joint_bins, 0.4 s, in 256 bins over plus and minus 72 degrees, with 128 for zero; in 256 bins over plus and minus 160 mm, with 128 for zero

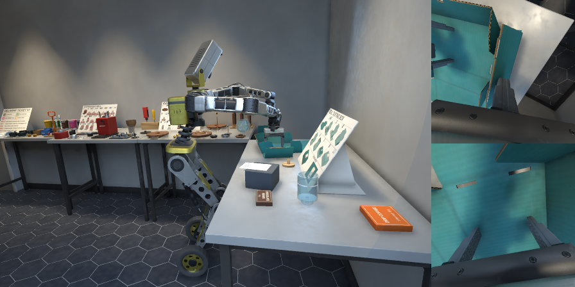R joints 86 17 -103 76 89 -76 -30, 495 -61 15, 0 0 -100, -100 1 0, 87. L joints 100 36 -107 82 111 -70 40, 515 149 112, 0 -25 -97, 2 97 -25, 0. Torso joints 348. Base. Camera 222 -1571 418, -5 97 -23, 100 4 -6

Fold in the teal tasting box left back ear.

128 128 128 128 128 128 128 203 134 102 124 108 118 121 137 89 128 128 128 128
